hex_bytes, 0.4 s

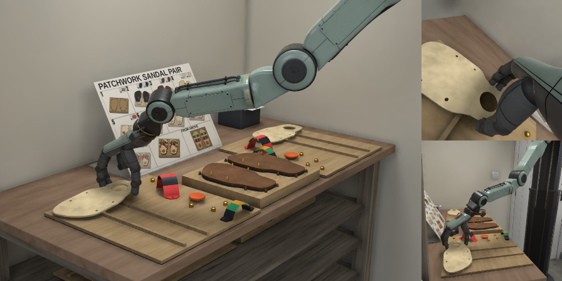R -232 631 1648, 0 100 0, -85 0 53, 77, tips 19 9 149, 31 106 150, 8 104 150, -13 50 69. Base. Camera 673, 0 29 96, 100 -1 0

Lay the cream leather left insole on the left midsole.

6D968660B7DD80CA0276480080080080080080080080080080080B7ED800800800
